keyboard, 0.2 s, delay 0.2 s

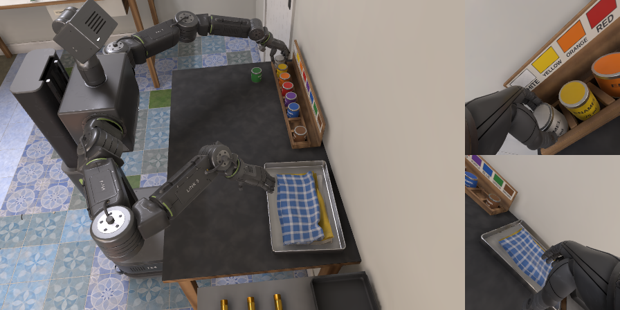R 24 846 542, 6 100 0, 100 -5 8, 72, tips 13 -3 104, 17 82 105, 3 82 105, -11 82 102, -23 82 89. L 167 950 1289, 9 100 2, -98 9 -18, 39, tips 13 -13 104, 17 -65 105, 3 -63 106, -11 -57 102, -23 -59 92. Base. Camera 998, -4 79 62, 100 5 0

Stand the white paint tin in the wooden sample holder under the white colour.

L> z5 thumb 0 2 0 index -1 -2 0 middle 0 -2 0 ring 0 -2 0 little 0 -2 0
